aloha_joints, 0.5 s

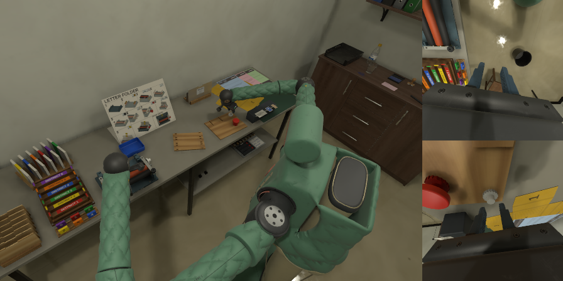R joints 79 80 -94 113 -119 98 -45, 608 -631 857, -9 -49 -87, 98 -18 0, 29. L joints 102 73 -88 121 -80 100 -73, 611 405 1105, -1 1 -100, -85 53 1, 36. Torso joints 634. Base. Camera 107 756 2052, 29 -63 -72, -86 -50 9
[1.778, 1.282, -1.528, 2.120, -1.393, 1.750, -1.276, 0.33, 1.384, 1.399, -1.644, 1.974, -2.074, 1.712, -0.780, 0.27, 0.634, 0.000, 0.000, 0.000]

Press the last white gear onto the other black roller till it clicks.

[1.778, 1.282, -1.528, 2.121, -1.393, 1.750, -1.276, 0.33, 1.353, 1.386, -1.657, 1.962, -2.099, 1.684, -0.770, 0.27, 0.634, 0.000, 0.000, 0.000]
